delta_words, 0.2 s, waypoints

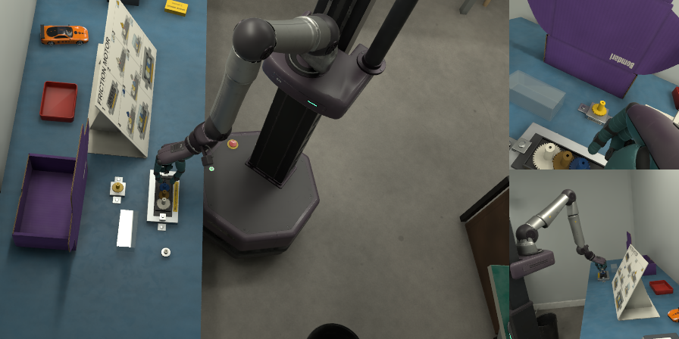R 72 1656 863, -4 95 -31, -100 -5 -2, 9, tips 15 30 124, 15 64 125, 6 43 74, -10 40 66, -21 39 59. Base. Camera 1730, 17 86 48, 98 -20 0

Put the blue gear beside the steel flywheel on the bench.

R left 2 down 13 near 5 open 1t500500500i500499500m500500500r500500499l500500500
